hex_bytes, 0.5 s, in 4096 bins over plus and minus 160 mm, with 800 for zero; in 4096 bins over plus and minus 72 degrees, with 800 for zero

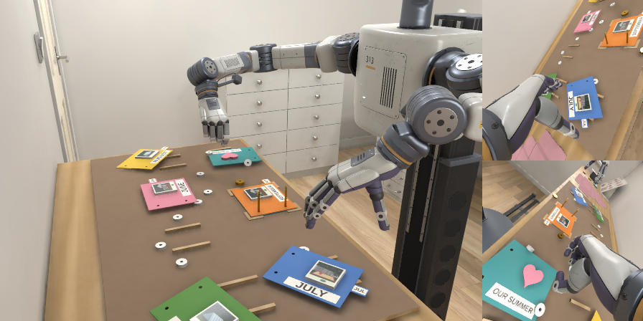R -67 438 1170, 1 100 0, 34 0 -94, 22, tips 16 22 106, 17 73 108, 6 44 74, -10 41 66, -21 39 60. L 173 371 623, -1 100 0, 97 0 -24, 96, tips 15 12 123, 21 -106 124, 4 -106 125, -13 -107 122, -28 -104 102. Base. Camera 518, -1 39 92, 100 2 0

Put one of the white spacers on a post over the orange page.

7634278F9800800800D3C8068207FD8057D27EE8008008008017F87ED7FD7FE7F2800800800800800800000800800800800800800800800800800800800800800800800800800
